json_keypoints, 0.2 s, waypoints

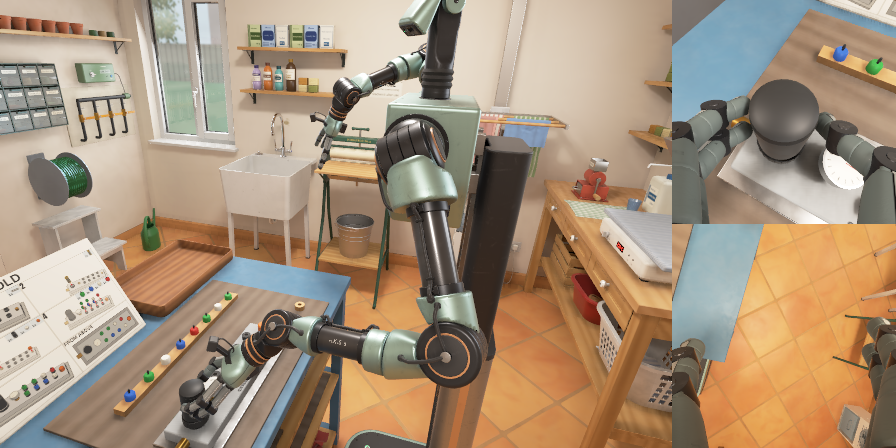R 433 -369 444, 41 -15 -90, 32 -90 29, 126, tips 0 -75 146, 12 74 147, -12 74 147. L 431 420 116, 71 33 -63, 42 -91 0, 50, tips 0 33 145, 12 -33 147, -12 -34 146. Base. Camera 14 901 745, 25 -89 -39, -96 -28 3
{"right": {"points": [384.0, -351.2, 551.7, 409.2, -303.3, 422.1, 456.5, -434.7, 465.0], "thumb": [0.0, -74.9, 145.6], "index": [11.5, 73.6, 146.7], "middle": [-11.5, 73.6, 146.7]}, "left": {"points": [346.5, 380.4, 191.2, 446.0, 388.1, 115.9, 416.6, 451.4, 115.9], "thumb": [0.0, 33.1, 145.3], "index": [11.5, -33.5, 146.6], "middle": [-11.5, -33.9, 146.5]}, "base": [0.0, 0.0, 0.000]}

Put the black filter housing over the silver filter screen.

{"right": {"points": [383.9, -351.4, 551.8, 409.3, -303.5, 422.2, 456.5, -434.9, 465.2]}, "left": {"points": [346.6, 380.5, 191.4, 448.1, 384.0, 116.2, 414.9, 455.6, 116.2], "thumb": [0.0, 38.7, 145.3], "index": [11.5, -37.7, 146.6], "middle": [-11.5, -36.8, 146.5]}, "base": [-0.4, 0.2, 0.000]}
